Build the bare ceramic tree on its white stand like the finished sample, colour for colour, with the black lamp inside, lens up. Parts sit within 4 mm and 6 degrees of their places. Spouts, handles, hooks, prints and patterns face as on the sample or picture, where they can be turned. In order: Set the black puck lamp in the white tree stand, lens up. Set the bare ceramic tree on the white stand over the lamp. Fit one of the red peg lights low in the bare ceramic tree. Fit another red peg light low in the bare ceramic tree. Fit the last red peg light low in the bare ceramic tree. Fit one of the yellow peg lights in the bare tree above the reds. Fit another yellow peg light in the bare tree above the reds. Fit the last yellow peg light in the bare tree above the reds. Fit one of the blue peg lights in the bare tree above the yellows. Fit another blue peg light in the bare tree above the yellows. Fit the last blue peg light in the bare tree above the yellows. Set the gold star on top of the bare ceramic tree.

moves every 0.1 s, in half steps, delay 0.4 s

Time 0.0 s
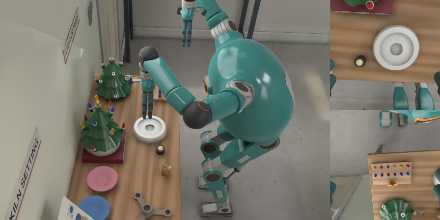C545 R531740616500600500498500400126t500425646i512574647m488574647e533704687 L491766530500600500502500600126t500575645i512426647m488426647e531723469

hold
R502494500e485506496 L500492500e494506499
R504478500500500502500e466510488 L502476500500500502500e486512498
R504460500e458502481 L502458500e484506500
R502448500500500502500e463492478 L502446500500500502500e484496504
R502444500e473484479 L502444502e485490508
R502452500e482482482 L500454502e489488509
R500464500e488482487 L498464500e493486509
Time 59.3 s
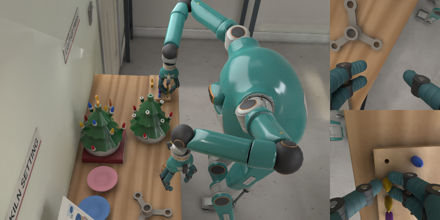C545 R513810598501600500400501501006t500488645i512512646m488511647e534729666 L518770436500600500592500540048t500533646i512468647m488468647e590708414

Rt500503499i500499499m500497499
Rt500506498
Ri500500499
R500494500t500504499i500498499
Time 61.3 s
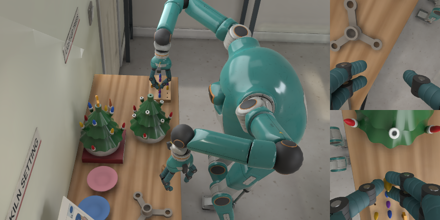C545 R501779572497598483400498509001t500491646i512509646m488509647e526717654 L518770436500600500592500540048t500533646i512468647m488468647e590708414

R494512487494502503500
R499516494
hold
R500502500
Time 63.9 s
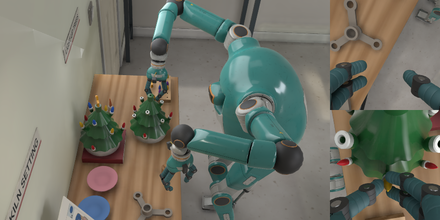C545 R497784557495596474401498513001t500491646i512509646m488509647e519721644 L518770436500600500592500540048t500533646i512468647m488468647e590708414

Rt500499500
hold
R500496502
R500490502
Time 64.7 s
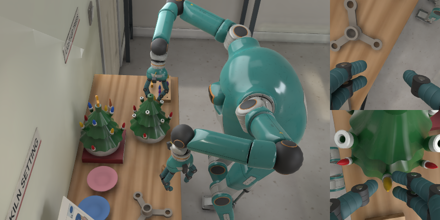C545 R497784558495597474401498513018t500482646i512517646m488517646e519721644 L518770436500600500592500540048t500533646i512468647m488468647e590708414

R513494539508496499500t500502500i500499500
R519520558510496499500t500502499e524496533
R525540576512496499500m500499500
R528546585512496499500t500502500i500499500m500498500
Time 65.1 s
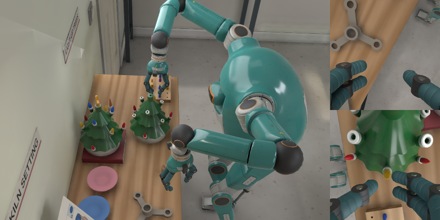C545 R498776561495597476401498512018t500482646i512517646m488517646e521717646 L518770436500600500592500540048t500533646i512468647m488468647e590708414

R528550589512496497500t500501500m500499500
R529550591514494496500t500501500
R530548589514494496500t500501500i500499500m500499500
R530548589514494498500
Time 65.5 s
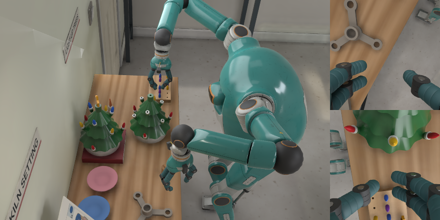C545 R503781574496598483400498508015t500484645i512516646m488516646e526717653 L518770436500600500592500540048t500533646i512468647m488468647e590708414

R525546580512496499500t500501500e545504537
R522540566510496497500t500499500
R513534543508496497500
R506532519506498499500
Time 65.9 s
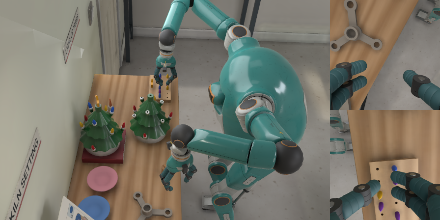C545 R509792594499600492400499504013t500485645i512515646m488515646e535721665 L518770436500600500592500540048t500533646i512468647m488468647e590708414

R500522504
R500510498502500500500
hold
hold
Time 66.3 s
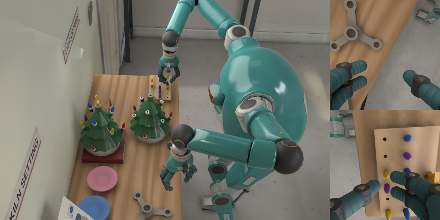C545 R513800606500600499400500501013t500485645i512515646m488515646e543722672 L518769436500600500592500540048t500533646i512468647m488468647e590708414

R500500500
R500508500
R502518500
R502526500
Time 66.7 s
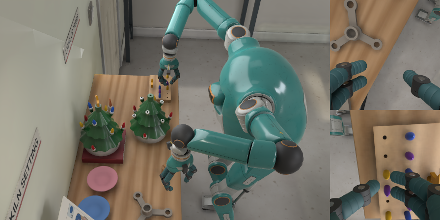C545 R513802606500600500400500501013t500485645i512515646m488515646e542723671 L518769436500600500592500540048t500533646i512468647m488468647e590708414

R502530500
R500528500
R500520500
R500510500
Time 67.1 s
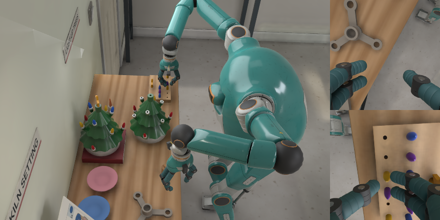C545 R513805606500600500400500501013t500485645i512515646m488515646e542724671 L518770436500600500592500540048t500533646i512468647m488468647e590708414

R500504500
hold
Rt500503500i500497500m500496500
Rt500504500i500496500
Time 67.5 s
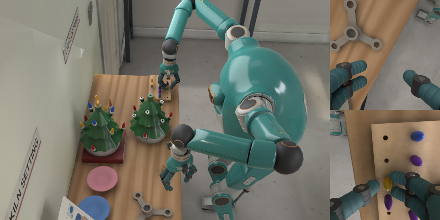C545 R513810606500600500400500501013t500485645i512515646m488515646e541727671 L518770436500600500592500540048t500533646i512468647m488468647e590708414

Ri500496500m500495500
Rt500504500i500496500m500495500
Rt500504500i500496500m500495500
Rt500504500i500496500m500495500
Rt500501500i500499500m500499500
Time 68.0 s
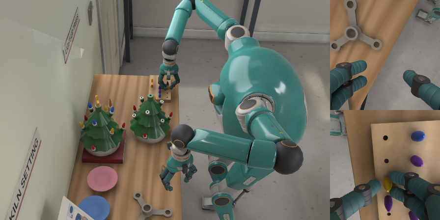C545 R513810606500600500400500501009t500487645i512513646m488512646e540727671 L518770436500600500592500540048t500533646i512468647m488468647e590708414

Rt500501499i500499499m500499499
R500498500
R500490500t500503499i500497499m500498499
R500476500
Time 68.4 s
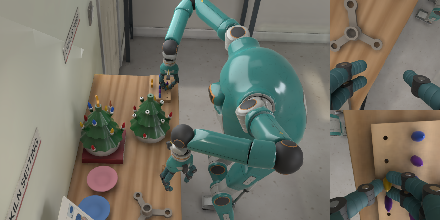C545 R513810606500600500400500501002t500490646i512510647m488508647e540727671 L518770436500600500592500540048t500533646i512468647m488468647e590708414

R500462498500496502500
R501454494500494502500
R505452475502490502500
R508454451504486504500
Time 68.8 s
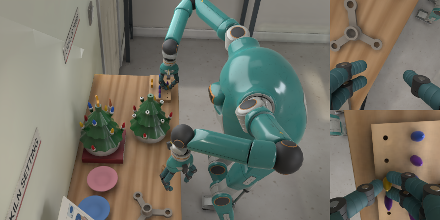C545 R513809606500600500400500501003t500489645i512510646m488508646e541727671 L518770436500600500592500540048t500533646i512468647m488468647e590708414

R512452428507482505500e446474450
R514448414507480505500e436468433
R515446408506478503500
R517446405506478503500
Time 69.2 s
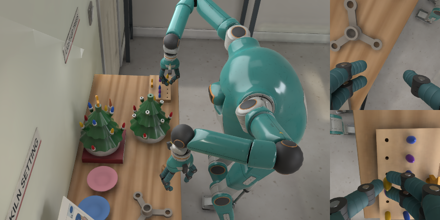C545 R514800604499600500400499497002t500490646i512510647m488508647e541723670 L518769436500600500592500540048t500533646i512468647m488468647e590708414

R517448407507478505500
R517448407507478505500
R515448408506480503500e466458395
R513448408506480503500e476458394
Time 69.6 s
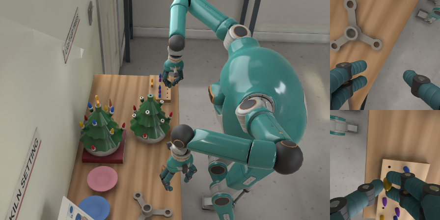C545 R517789586495600505402496482002t500490646i512510647m488508647e528717656 L518770436500600499592500540048t500533646i512468647m488468647e590708414

R507454405506478503500e482466393
R499464402506476503500e488474393
R484476399506476503500
R470488401509478505500
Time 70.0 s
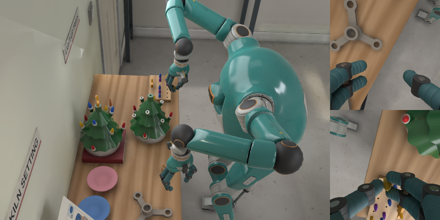C545 R520778566491599509406494466002t500490646i512510647m488508647e518709635 L518769436500600499592500540048t500533646i512468647m488468647e590708414

R461500404509478505500
R457506410506480503500
R461510428506484503500
R470512449504486504500
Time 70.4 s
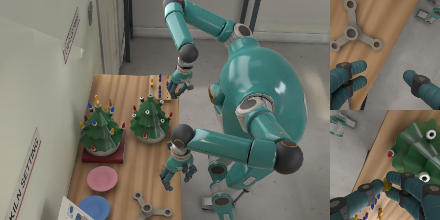C545 R520769545487598512413494450002t500490646i512510647m488508647e514704611 L518769436500600499592500540048t500533646i512468647m488468647e590708414

R483518474502490502500
R491522493502494502500
R496516502500496502500
R498506502
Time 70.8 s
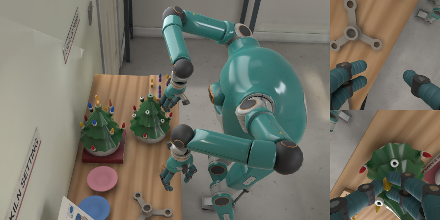C545 R512770528483597516421496439002t500490646i512510647m488508647e514707591 L518770436500600499592500540048t500533646i512468647m488468647e590708414

hold
hold
R500510504500500496500
R501522510499502494500
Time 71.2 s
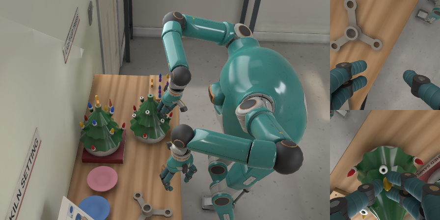C545 R509774523481597517425497434002t500490646i512510647m488508647e514709587 L518770436500600500592500540048t500533646i512468647m488468647e590708414

R499532512499502494500
R497534510500500496500e493516507
R497530506e496510502
R496522504
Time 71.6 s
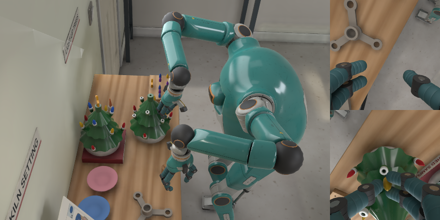C545 R509775524482597517425497434002t500490646i512510647m488508647e514710588 L518770436500600500592500540048t500533646i512468647m488468647e590708414

R496518502
R496514502
R498508502
hold
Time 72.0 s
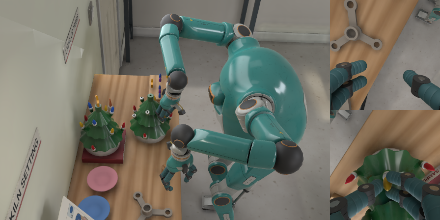C545 R508782526484597517425499434002t500490646i512510647m488508647e512713590 L518769436500600500592500540048t500533646i512468647m488468647e590708414

hold
R500500500m500499500
Rt500501500i500499500m500499500
Rt500499500i500501500m500501500
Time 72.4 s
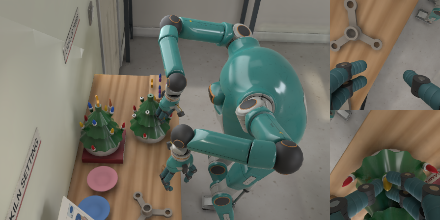C545 R508784526484597516425499434002t500490646i512510647m488508647e512715590 L518770436500600500592500540048t500533646i512468647m488468647e590708414

Rt500498500i500502500m500502500
Rt500496500i500504500m500504500
Rt500495500i500505500m500505500
Rt500494500i500507500m500508500
Ri500504500
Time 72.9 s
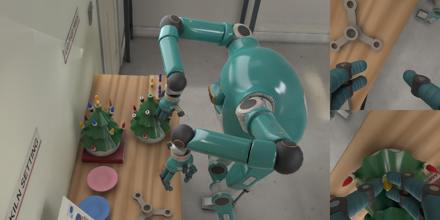C545 R508784526484597516425499434002t500489646i512510647m488508647e512715590 L518770436500600500592500540048t500533646i512468647m488468647e590708414

hold
Rm500502500
hold
R502494498
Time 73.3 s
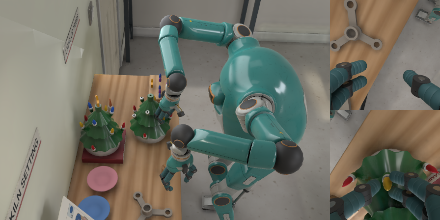C545 R508784526484597516425499434012t500485646i512515647m488513647e512715590 L518770436500600500592500540048t500533646i512468647m488468647e590708414

R502484498
R505468495
R507456493500500498500
R510456503
R514464518500498498500t500501500i500499500
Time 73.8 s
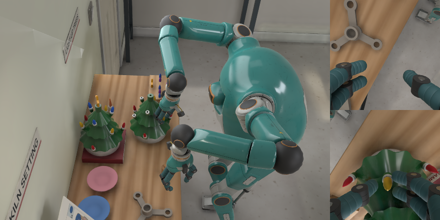C545 R508784526484597516425499434018t500482646i512517647m488517647e512714590 L518770436500600500592500540048t500533646i512468647m488468647e590708414

R521474546498496496500t500503499i500497499m500498499
R531484573497496494500t500502500i500497500m500497500
R535490593497496494500t500503499i500498499m500498499e499486593
R536490599497494494500m500499500e506484602
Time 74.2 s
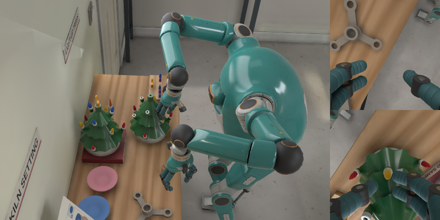C545 R509776526485598516425499434018t500482646i512517647m488517647e513711590 L518770436500600500592500540048t500533646i512468647m488468647e590708414

R532496601497494494500t500500501i500499500
R524502604497496494500t500499501i500500501
R516514605497496492500
R508522604497494492500
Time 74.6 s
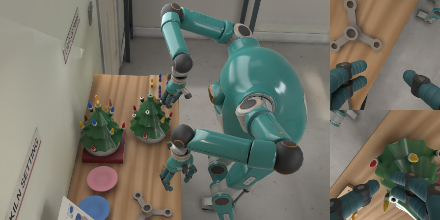C545 R515772540487598514427500432013t500484645i512515647m488515646e513707605 L518770436500600500592500540048t500533646i512468647m488468647e590708414

R498530603497494494500
R490536602497494494500
R487538598497494494500
R487540598495496495500e570528601
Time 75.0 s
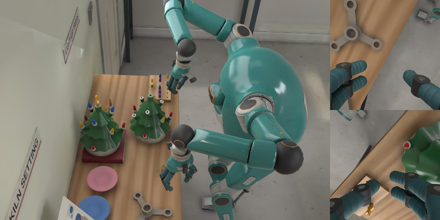C545 R521772562490599510430500429013t500484646i512514647m488515646e516708629 L518770436500600500592500540048t500533646i512468647m488468647e590708414

R485540596496496496500e579518591
R485540598498494496500
R485542598498494496500
R485542598496494496500
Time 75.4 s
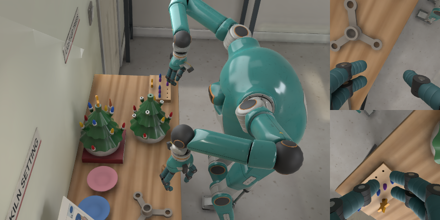C545 R520780584494600507433501426013t500484646i512514647m488515646e526716654 L518770436500600500592500540048t500533646i512468647m488468647e590708414

R485540598496494496500
R487538596498496496500
R489536580498496496500
R491532559498496496500
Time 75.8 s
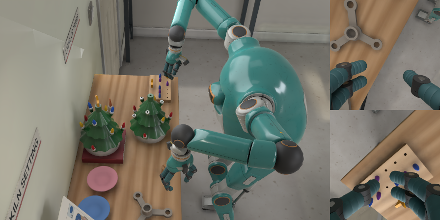C545 R517789605497600504436501423013t500484646i512514647m488515646e544720672 L518770436500600500592500540048t500533646i512468647m488468647e590708414

R494530535
R499526512500498500500
R500516502
hold
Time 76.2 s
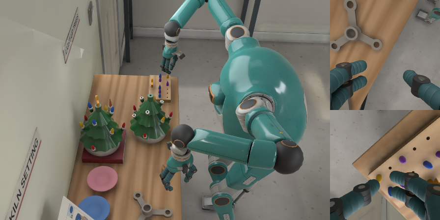C545 R514797625499600501439500421013t500484646i512514647m488515646e560722680 L518769436500600500592500540048t500533646i512468647m488468647e590708414

hold
hold
R498508498
R498520498
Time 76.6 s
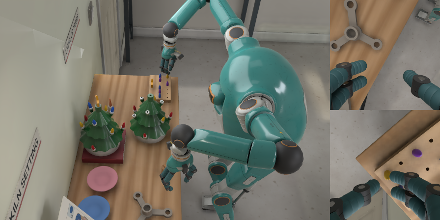C545 R514802629500600500440500420013t500484646i512514647m488515646e562723681 L518770436500600500592500540048t500533646i512468647m488468647e590708414

R498530500
R500532500
R500528500
R500520500
R500510500
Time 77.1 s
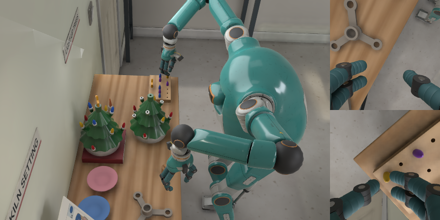C545 R513805629500600500440500420013t500484646i512514647m488515646e561724681 L518770436500600500592500540048t500533646i512468647m488468647e590708414

R500504500
hold
Rt500506500i500494500m500496501
hold
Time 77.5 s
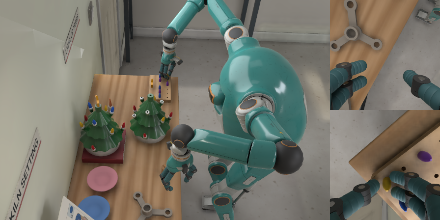C545 R513810629500600500440500420013t500484646i512514647m488515646e560726681 L518770436500600500592500540048t500533646i512468647m488468647e590708414

Rt500506499i500494499m500496500
Rt500506499i500494499m500494499
Rt500501500i500498500m500494500
hold
Rt500502499i500498499m500499499
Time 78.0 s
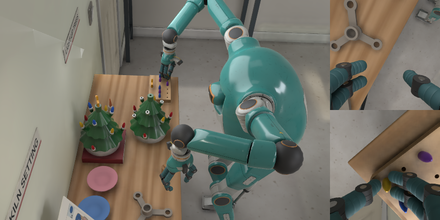C545 R513811629500600500440500420007t500488646i512511647m488513647e559726681 L518770436500600500592500540048t500533646i512468647m488468647e590708414

Rt500504498i500497498
R500494500
R500484500i500498499
R500470500
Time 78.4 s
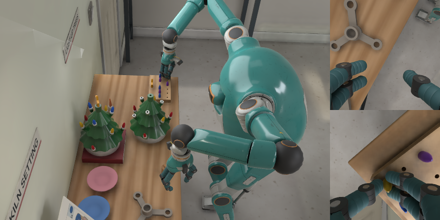C545 R513811629500600500440500420002t500489646i512509647m488509647e560726681 L518770436500600500592500540048t500533646i512468647m488468647e590708414

R498458498500498498500
R491454489500496496500
R478456470502496496500e466490484 Le500502500
R466460448502494496500
